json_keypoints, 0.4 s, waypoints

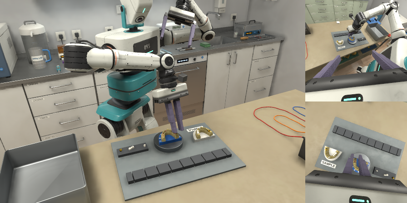R 470 -266 94, 31 -15 -94, -45 -89 0, 19. L 280 57 347, 20 -71 -68, -79 -53 31, 128. Camera 812 -907 594, -51 72 -46, 83 56 -4
{"right": {"points": [431.8, -247.3, 206.1, 478.3, -248.2, 93.7, 460.8, -283.3, 93.6]}, "left": {"points": [255.8, 142.1, 428.2, 221.6, 18.4, 370.0, 338.7, 96.2, 323.8]}}

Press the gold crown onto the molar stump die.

{"right": {"points": [376.1, -321.0, 219.6, 414.1, -297.2, 106.6, 414.2, -336.4, 105.2]}, "left": {"points": [255.6, 141.9, 428.2, 221.5, 18.1, 369.9, 338.5, 96.1, 323.8]}}
